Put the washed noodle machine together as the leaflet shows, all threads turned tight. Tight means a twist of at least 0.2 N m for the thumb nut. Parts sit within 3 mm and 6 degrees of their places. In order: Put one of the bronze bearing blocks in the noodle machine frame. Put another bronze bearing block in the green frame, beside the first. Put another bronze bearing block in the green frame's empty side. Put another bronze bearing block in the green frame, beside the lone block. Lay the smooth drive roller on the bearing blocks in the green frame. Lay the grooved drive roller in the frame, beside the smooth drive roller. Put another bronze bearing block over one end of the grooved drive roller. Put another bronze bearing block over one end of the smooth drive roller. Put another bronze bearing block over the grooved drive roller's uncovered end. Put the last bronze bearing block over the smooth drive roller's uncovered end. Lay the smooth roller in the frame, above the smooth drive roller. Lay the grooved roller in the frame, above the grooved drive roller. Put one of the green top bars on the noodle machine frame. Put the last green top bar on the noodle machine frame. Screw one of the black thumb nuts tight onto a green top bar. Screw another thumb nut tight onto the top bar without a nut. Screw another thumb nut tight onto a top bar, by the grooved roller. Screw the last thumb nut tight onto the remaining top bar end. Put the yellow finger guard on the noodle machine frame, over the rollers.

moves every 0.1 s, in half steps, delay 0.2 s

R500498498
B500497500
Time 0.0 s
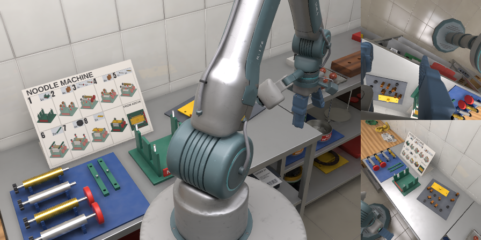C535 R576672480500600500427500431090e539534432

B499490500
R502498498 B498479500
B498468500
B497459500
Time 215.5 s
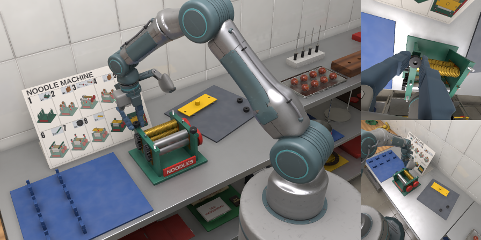C535 R452703531508600503589491545024e512587480

R504496499500508502500
R505496495500548502500
R506496489500590500500
R506496487500610498500
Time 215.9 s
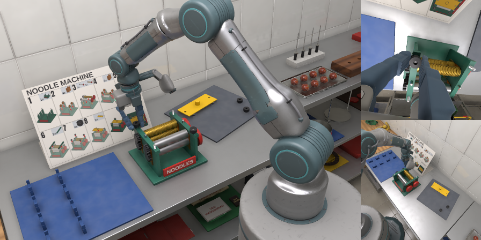C535 R452703531508600503592492539024e512587480

R501496485500612500500
R499496486500612500500
R497496486498612500500
R494496489498612500500
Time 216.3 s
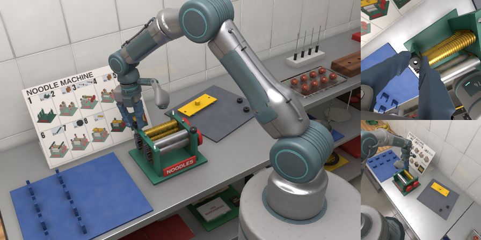C535 R453703529508600498595492470024e512587481

R492496489498612500500
R490496492498612500500
R489496494498614500500
R489496498500614500500
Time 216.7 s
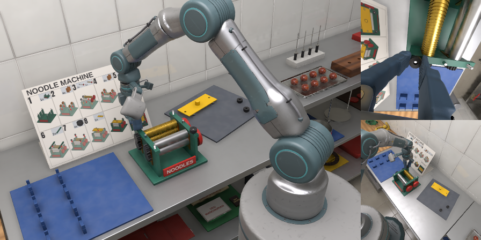C535 R451703527503600492541491409024e513587481

R490496500500612500500
R491496504498612500500
R491496506498614502500
R493496507500614502500
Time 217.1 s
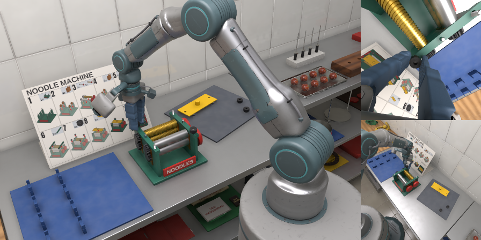C535 R448703527496600493449492414023e513586481

R496496509500612500500
R498496511500612500500
R500496512500614502500
R502496512502614502500
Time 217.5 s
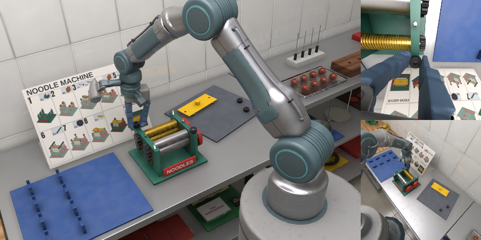C535 R446703529492600498402492482023e514585481

R506496511502612500500
R508496511502612500500
R510496508502612500500
R513496506500614500500
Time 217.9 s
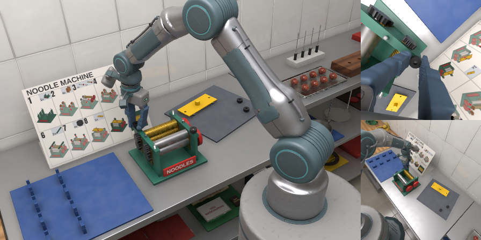C535 R447703531494600505422492562023e514585480

R515496503500614500500
R515496501502612500500
R514496499502604500500
R510496500502566500500
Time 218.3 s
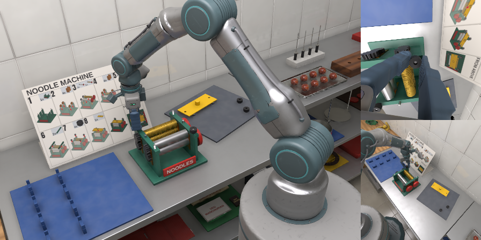C535 R449703533499600508495492600023e514585479

R506496499500524500500
hold
hold
R504496501502500500511
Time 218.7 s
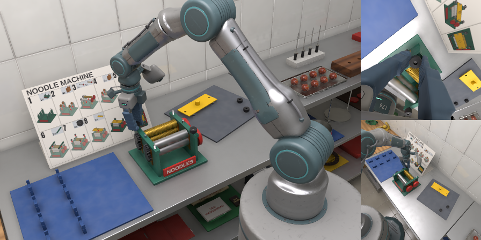C535 R451703532503600508534492594023e513586479

hold
hold
R504496499500500500500
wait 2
R502496500
hold
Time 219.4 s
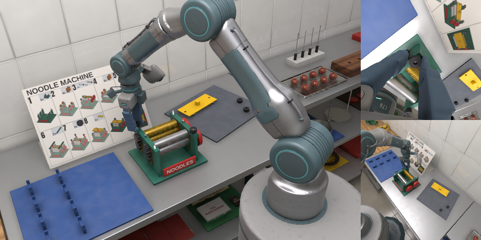C535 R451703533503600508534492594035e513586479

R500498500500492500500
R496498503500454500500
R493498505500412500500
R490498502500392500500
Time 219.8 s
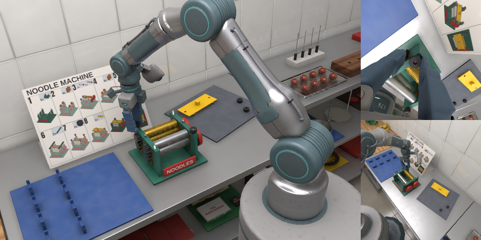C535 R450703533502600508528492596035e513586479

R487498496500390500500
R488498492500390502500
R490498490500390502500
R491496487500390502500
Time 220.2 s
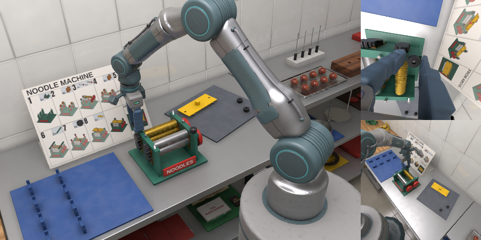C535 R447703533497600507451492587035e513585480

R493496487498390502500
R497496484498390500500
R501498484500388500500
R503498483500388502500
